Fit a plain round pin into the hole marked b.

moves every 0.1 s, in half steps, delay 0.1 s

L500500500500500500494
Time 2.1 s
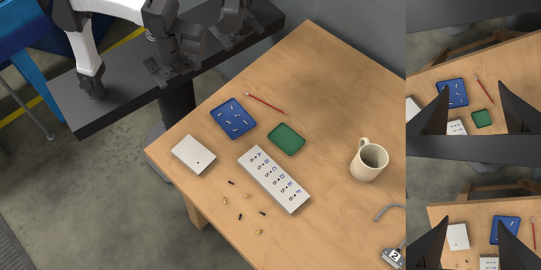C560 R462708421500600500583500555075 L506708451500600500583500555075

R499500494500502500500 L501502497500504500500
R497498484500506500500 L502504495501512497495
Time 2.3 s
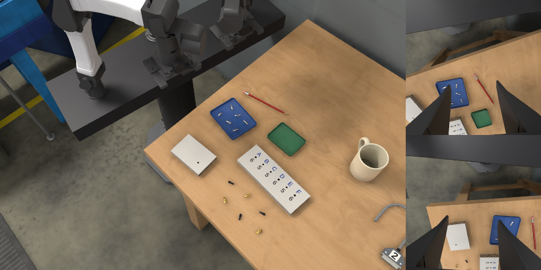C560 R462708421500600500583500555075 L506708451500600500583500555069

R493498468500514500500 L504508489502526495500
R488496452500520500500 L510514480500540491494
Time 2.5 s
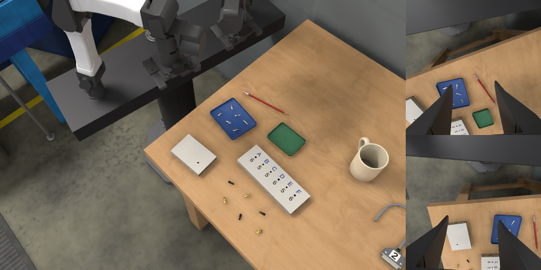C560 R461708419500600500585500553075 L507708450501600500586499551064

R486498443500524500500 L514520473501554488500
R483498442500526500500 L517522465502564486495
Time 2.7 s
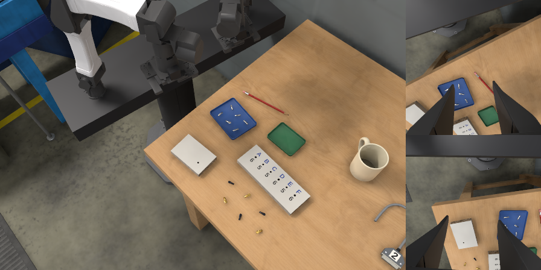C560 R460708414500600500588500547075 L508710448504600500592496539058

R479500441500526500500 L518524458504568485500
R474500441500526500500 L520524455506568484494
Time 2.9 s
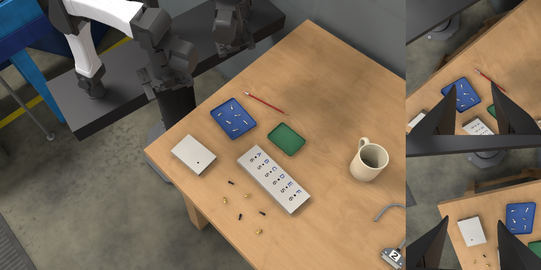C560 R458708409500600499592500540075 L509712445509600499598492519053

R470500441500528500500 L520524455507568483500
R465500441502528499500 L519524456508568485494
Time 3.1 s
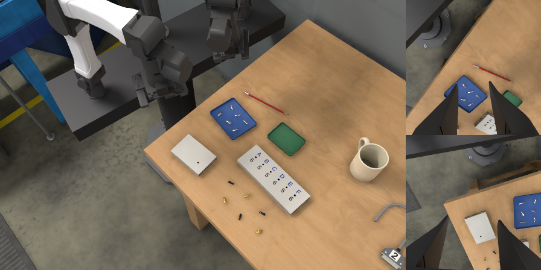C560 R456708403500600499595500532075 L511714441514599499599486497047

R464498444502528499500 L513526454510568484500
R463498447500526500500 L509526449512568483495
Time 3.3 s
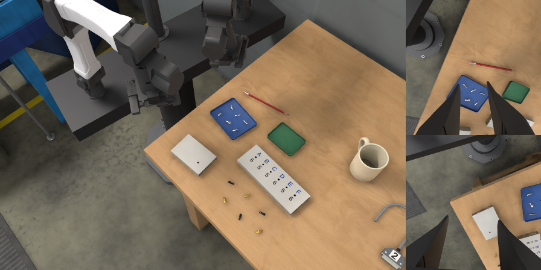C560 R453708398500600500597500523075 L513716437518598498595482475041

R471498458500522500500 L505526446514566482500
R479498470500516500500 L505528445514568482494
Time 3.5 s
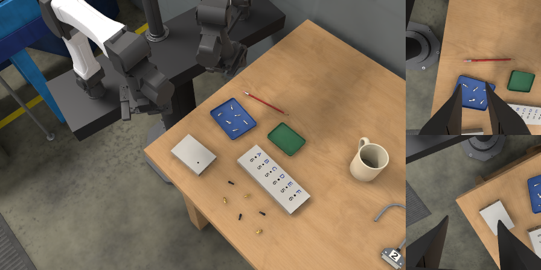C560 R449708393500600500599500515075 L513719433523597498586479454036

R487498482500510500500 L505532445516568483500
R494500492 L500534445518566482495
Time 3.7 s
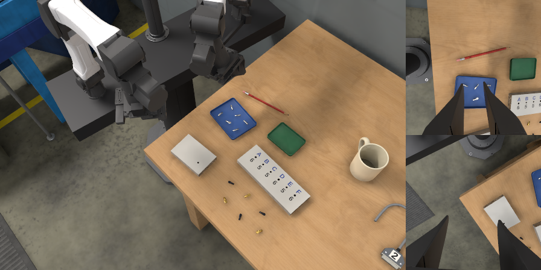C560 R448707391500600500599500510075 L514721428528596497573477436030

L497536442520564482500
L494540441522564481494
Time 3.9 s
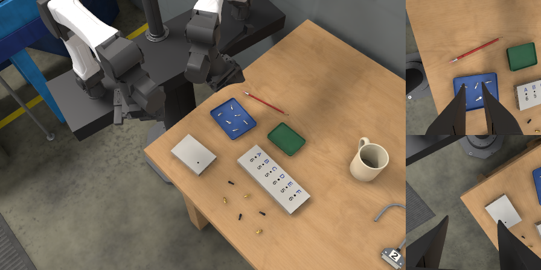C560 R447707390500600500600500509075 L514724423532595496556478421025

L493546444524562482500
L491554449527562483500
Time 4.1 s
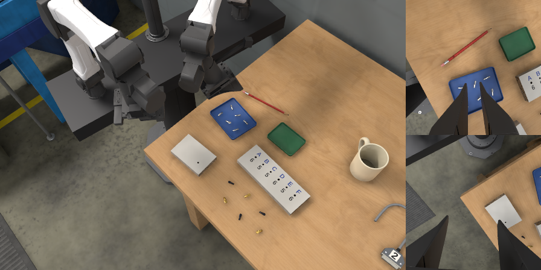C560 R447707390500600500600500509075 L513728418537593496538481409019

L489558459526554485500
L490556469524542486500
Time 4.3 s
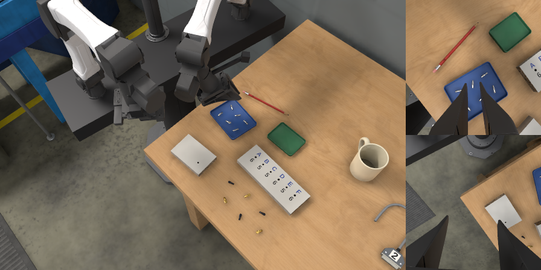C560 R447707390500600500600500509075 L513733413541591496518488402019

L493548481519528489500
L496538491514516491500
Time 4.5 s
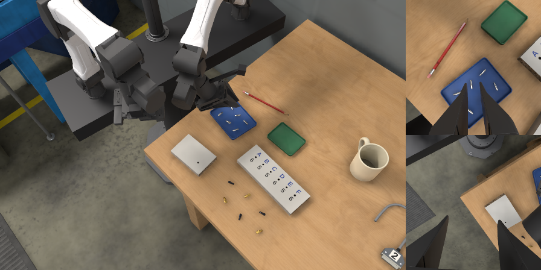C560 R447707390500600500600500509075 L512738411545589498506495400019

L499522498
L499510498504502498500
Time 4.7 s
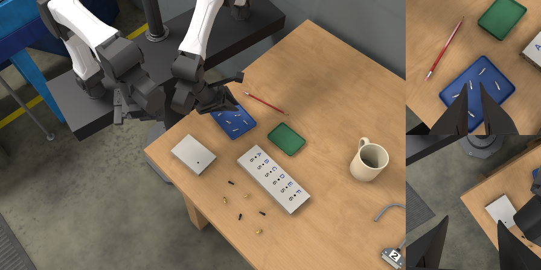C560 R447707390500600500600500509075 L512741411547588500502499400019

hold
hold
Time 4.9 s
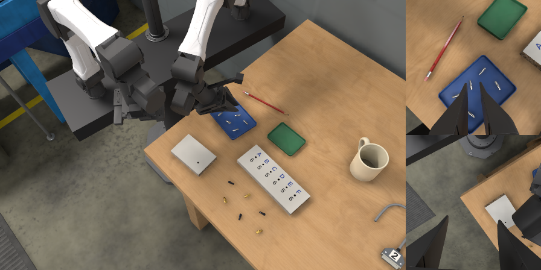C560 R447707390500600500600500509075 L512742410547588500502499400019

hold
L501528506
L503552512503502496500
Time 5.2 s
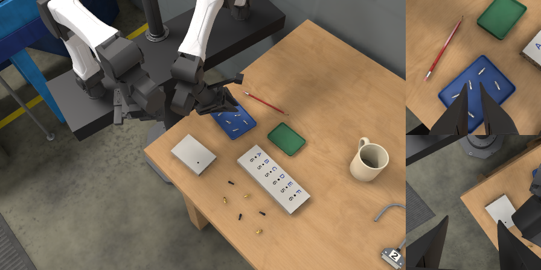C560 R447707390500600500600500509075 L512742410547588500502499400019

L506562517
L506554513
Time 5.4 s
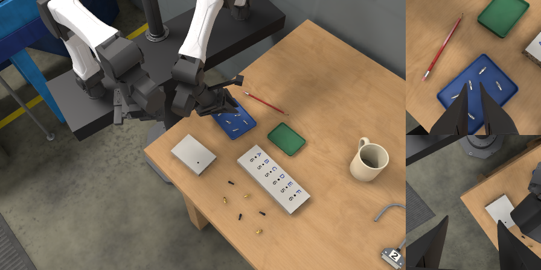C560 R447707390500600500600500509075 L512745411547588500501499400019

L503540507
L499532503
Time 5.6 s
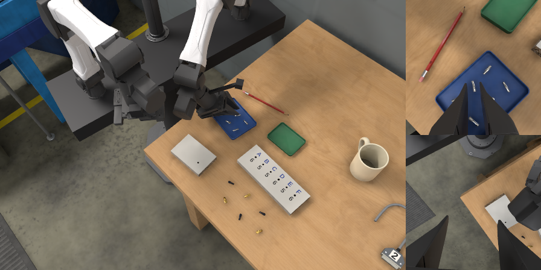C560 R447707390500600500600500509075 L512750412547588501501500400019

hold
L501512502
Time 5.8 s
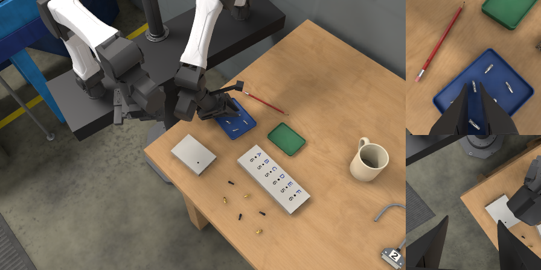C560 R447707390500600500600500509075 L512753413547588500501500400019

hold
hold
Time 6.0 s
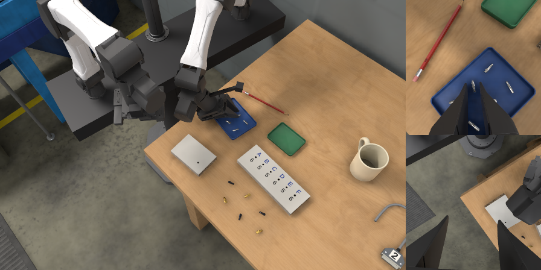C560 R447707390500600500600500509075 L512754413547588500501500400019

hold
L497508499
L493510495499500498490
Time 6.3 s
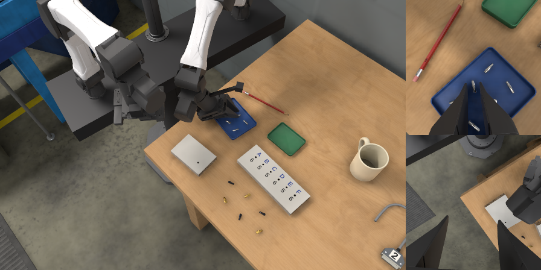C560 R447707390500600500600500509075 L512754413547588500501500400019

L494514496
L496514500500500500500
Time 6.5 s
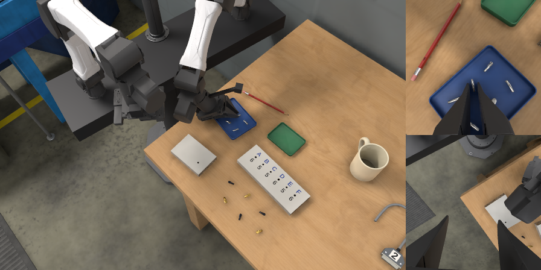C560 R447707390500600500600500509075 L512755412548588500501499400008

L495520504504500503500
L495524507504500505492
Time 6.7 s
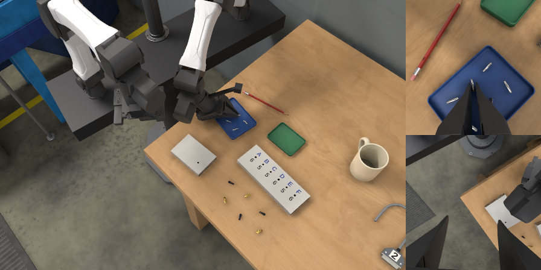C560 R447707390500600500600500509075 L512755412548588500501499400008

L490526507
L488528508504500505500
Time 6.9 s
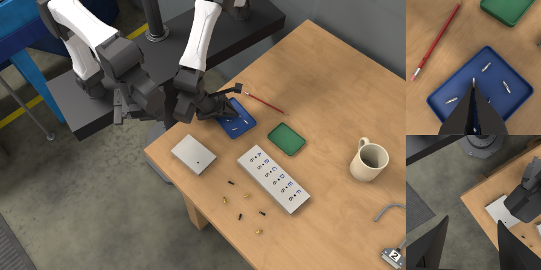C560 R447707390500600500600500509075 L512755412548588500501499400004

hold
hold
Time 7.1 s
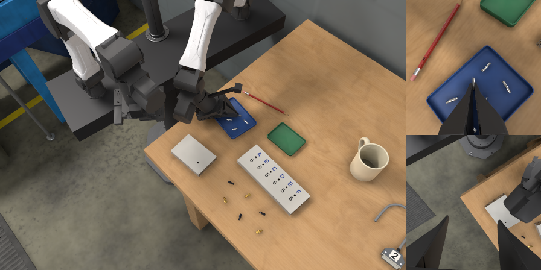C560 R447707390500600500600500509075 L512755412548588500501499400004

hold
L495508504502500504500
L498488501500500500500
L496476495498498501500
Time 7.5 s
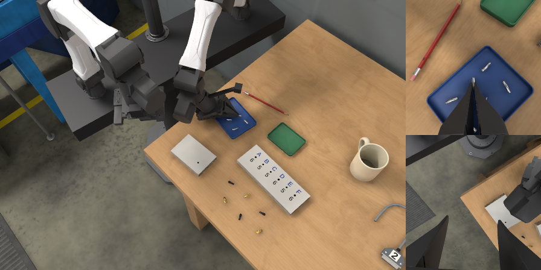C560 R447707390500600500600500509075 L512754412548588500501499400004

L497466490494494505500
L496460478483484515500
